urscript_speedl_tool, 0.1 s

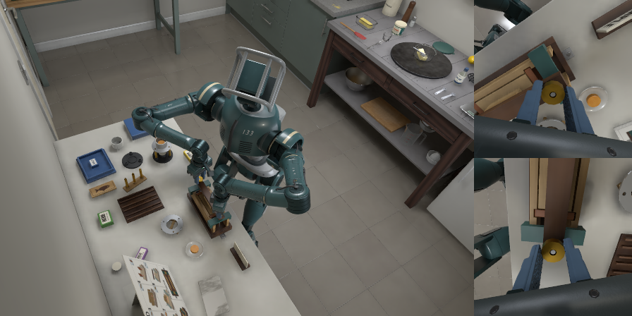R -57 1299 958, 0 100 0, -67 0 -75, 29. L 42 1300 789, 1 100 0, -23 0 -97, 29. Base. Camera 1449, 7 76 64, 100 -9 0

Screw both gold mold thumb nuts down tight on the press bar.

speedl(in_tool([0.001, 0.002, -0.004, 0.01, 0.02, 0.16]), a=5) # right
rq_move(214) # right
speedl(in_tool([0.001, 0.000, 0.000, -0.02, -0.04, 2.04]), a=5) # left
rq_move(214) # left
set_base([0.000, 0.000, 0.00])
